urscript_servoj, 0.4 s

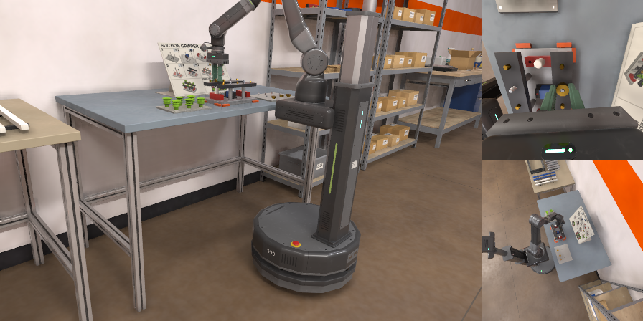R joints -40 35 94 0 51 126, 452 244 962, 0 0 -100, 100 6 0, 24. Torso joints 490. Base. Camera -880 1415 1153, 66 -68 -33, -70 -71 5
servoj([-0.6982, 0.6150, 1.6332, 0.0007, 0.8939, 2.2076])
rq_move(199)
set_torso([0.490])
set_base([0.000, 0.000, 0.0000])

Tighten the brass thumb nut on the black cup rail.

servoj([-0.6980, 0.6165, 1.6331, 0.0011, 0.8942, 2.6855])
rq_move(254)
set_base([0.000, 0.000, 0.0001])
